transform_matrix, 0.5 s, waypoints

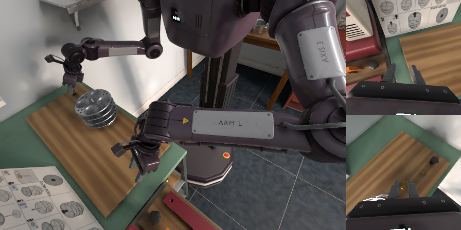R 479 -466 966, 41 -34 -85, -63 -78 0, 22. L 513 93 947, 48 -14 -86, -28 -96 0, 42. Base. Camera 537 346 1460, -41 -49 -77, -69 72 -9
right matrix: 0.659 -0.630 0.411 0.479 -0.533 -0.776 -0.337 -0.466 0.531 0.003 -0.847 0.966; gripper: 0.022
left matrix: 0.828 -0.284 0.483 0.513 -0.246 -0.959 -0.143 0.093 0.504 -0.001 -0.864 0.947; gripper: 0.042
base: 0.000 0.000 0.000

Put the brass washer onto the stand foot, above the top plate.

right matrix: 0.688 -0.584 0.430 0.453 -0.496 -0.812 -0.307 -0.354 0.529 -0.002 -0.849 0.998; gripper: 0.018
left matrix: 0.828 -0.285 0.483 0.513 -0.246 -0.959 -0.142 0.093 0.504 -0.001 -0.864 0.947
